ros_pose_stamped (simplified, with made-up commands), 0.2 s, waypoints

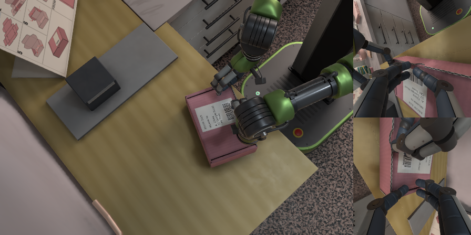R 471 -72 970, 69 -9 -72, 71 -8 70, 14, tips 0 -16 145, 12 16 146, -12 15 146. L 480 13 965, -33 -57 -76, 38 65 -66, 3, tips 0 10 145, 12 -11 147, -12 -11 146. Base. Camera 773 222 1996, -13 -29 -95, -76 65 -9
right_pose: {position: {x: 0.4706, y: -0.0721, z: 0.9701}, orientation: {x: 0.693, y: 0.614, z: 0.249, w: 0.284}}
right_gripper: {position: 0.0140}
right_thumb: {thumb_x: 0.0000, thumb_y: -0.0158, thumb_z: 0.1453}
right_index: {index_x: 0.0115, index_y: 0.0155, index_z: 0.1463}
right_middle: {middle_x: -0.0115, middle_y: 0.0152, middle_z: 0.1461}
left_pose: {position: {x: 0.4800, y: 0.0125, z: 0.9654}, orientation: {x: -0.246, y: -0.904, z: 0.338, w: 0.091}}
left_gripper: {position: 0.0033}
left_thumb: {thumb_x: 0.0000, thumb_y: 0.0097, thumb_z: 0.1449}
left_index: {index_x: 0.0115, index_y: -0.0106, index_z: 0.1465}
left_middle: {middle_x: -0.0115, middle_y: -0.0109, middle_z: 0.1463}
base: {forward: 0.0000, left: 0.0000, turn_left: 0.000}

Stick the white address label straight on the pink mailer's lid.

right_pose: {position: {x: 0.4701, y: -0.0729, z: 0.9637}, orientation: {x: 0.693, y: 0.615, z: 0.247, w: 0.283}}
right_gripper: {position: 0.0338}
right_thumb: {thumb_x: 0.0000, thumb_y: -0.0358, thumb_z: 0.1493}
right_index: {index_x: 0.0115, index_y: 0.0150, index_z: 0.1462}
right_middle: {middle_x: -0.0115, middle_y: 0.0147, middle_z: 0.1460}
left_pose: {position: {x: 0.4806, y: 0.0124, z: 0.9643}, orientation: {x: -0.246, y: -0.904, z: 0.337, w: 0.092}}
left_gripper: {position: 0.0072}
left_thumb: {thumb_x: 0.0000, thumb_y: 0.0135, thumb_z: 0.1458}
left_index: {index_x: 0.0115, index_y: -0.0109, index_z: 0.1467}
left_middle: {middle_x: -0.0115, middle_y: -0.0112, middle_z: 0.1465}
base: {forward: 0.0001, left: 0.0000, turn_left: 0.000}
